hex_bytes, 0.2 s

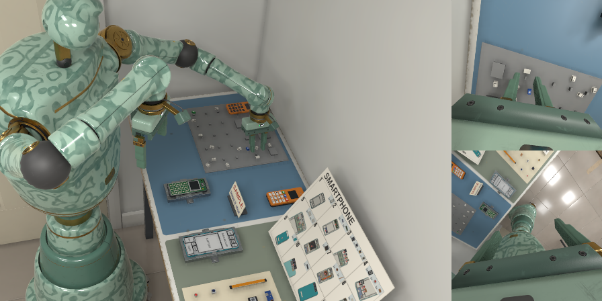R -105 955 998, -1 100 0, -31 0 -95, 110. L 215 1418 1505, 6 98 -17, -94 0 -34, 29. Base. Camera 1465, 5 69 72, 100 -7 0

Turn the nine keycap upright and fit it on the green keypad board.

8008008008008008000007F67FE83A800800800D0F800800800
